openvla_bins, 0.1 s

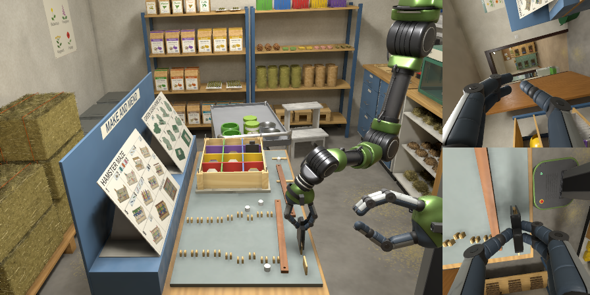R 263 253 1203, 12 91 40, 99 -9 -9, 8, tips 0 -12 144, 12 14 146, -12 14 146. L 254 126 649, -99 -2 16, -1 100 8, 12, tips 0 15 145, 12 -14 147, -12 -14 147. Base. Camera 1710, -4 -91 -40

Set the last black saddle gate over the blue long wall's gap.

116 113 125 128 128 128 0 128 128 128 128 128 128 128 128 128 128 128 128 128 128 128 25 128 128 128 128 128 128 128 128 128 128 128 128
